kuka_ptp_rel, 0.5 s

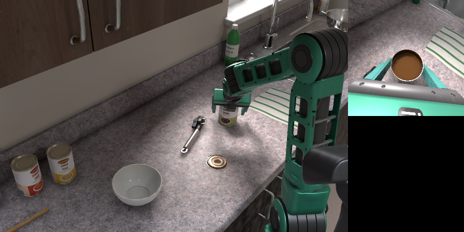R joints 43 4 21 129 21 12 22, 708 -378 44, 36 -50 -79, -82 -58 0, 101. Camera 80 663 853, 54 -62 -57, -74 -67 2

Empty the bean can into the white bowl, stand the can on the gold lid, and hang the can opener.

PTP_REL {A1 -0.03, A2 -0.01, A3 -0.01, A4 0.06, A5 0.03, A6 -0.01, A7 0.02}
GRIP(56.8)
